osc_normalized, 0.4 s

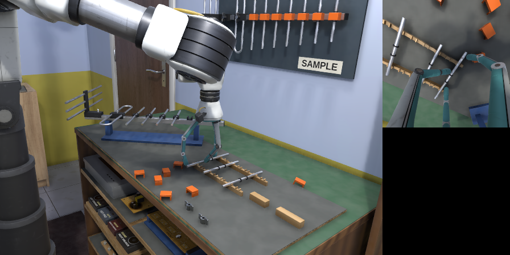R 522 -217 33, 0 0 -100, 3 100 0, 82, tips 0 8 193, 58 33 200, -58 33 199. Base. Camera -85 -903 453, 59 75 -32, 79 -61 2

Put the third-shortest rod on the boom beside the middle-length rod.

[-0.003, 0.001, -0.025, 0.000, 0.000, 0.000, 0.07, 0.000, 0.029, -0.019, -0.021, -0.010, 0.000, 0.022, -0.015, 0.000, 0.000, 0.000, 0.000]
